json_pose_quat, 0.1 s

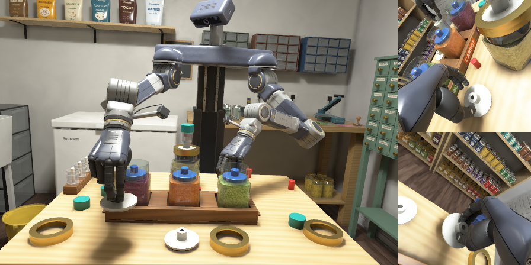R 719 -266 937, 0 0 -100, 100 0 0, 16, tips 15 31 124, 23 62 125, 6 61 125, -10 41 57, -22 41 52. L 449 24 879, 0 -1 -100, -71 70 -1, 43, tips 15 -18 124, 23 -76 126, 7 -76 125, -10 -40 66, -21 -39 60. Base. Camera 1277 -132 1187, -98 6 -19, 5 100 5
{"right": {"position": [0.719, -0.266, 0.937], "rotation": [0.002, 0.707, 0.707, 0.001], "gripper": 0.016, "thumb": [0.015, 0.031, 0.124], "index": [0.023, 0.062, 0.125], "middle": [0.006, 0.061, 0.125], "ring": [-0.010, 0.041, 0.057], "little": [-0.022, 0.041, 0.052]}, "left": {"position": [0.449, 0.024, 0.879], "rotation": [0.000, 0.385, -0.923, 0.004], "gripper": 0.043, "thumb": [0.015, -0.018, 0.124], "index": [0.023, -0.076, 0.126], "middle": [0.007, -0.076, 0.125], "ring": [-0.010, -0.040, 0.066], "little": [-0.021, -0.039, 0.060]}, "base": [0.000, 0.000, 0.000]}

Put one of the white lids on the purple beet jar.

{"right": {"position": [0.694, -0.264, 0.982], "rotation": [0.000, 0.707, 0.707, 0.000], "gripper": 0.001, "thumb": [0.016, 0.046, 0.120], "index": [0.022, 0.056, 0.123], "middle": [0.005, 0.053, 0.122], "ring": [-0.010, 0.042, 0.056], "little": [-0.021, 0.042, 0.051]}, "left": {"little": [-0.021, -0.040, 0.060]}}
